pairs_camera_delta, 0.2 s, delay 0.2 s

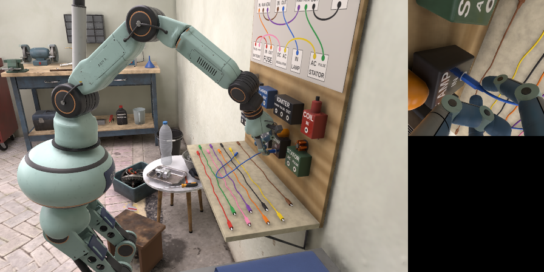R 220 41 999, 40 74 54, -91 40 13, 26, tips 0 28 102, 15 8 146, -15 9 147. Base. Camera 547, 1 -93 -37

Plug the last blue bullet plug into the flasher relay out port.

position x=-48 y=-23 z=-1 rotation rx=-0.2 ry=-3.4 rz=-3.6 grip=-1 thumb thumb_x=+0 thumb_y=+0 thumb_z=+1 index index_x=+0 index_y=+0 index_z=+0 middle middle_x=+0 middle_y=+0 middle_z=+0 | base forward=+0 left=+0 turn_left=+0.0
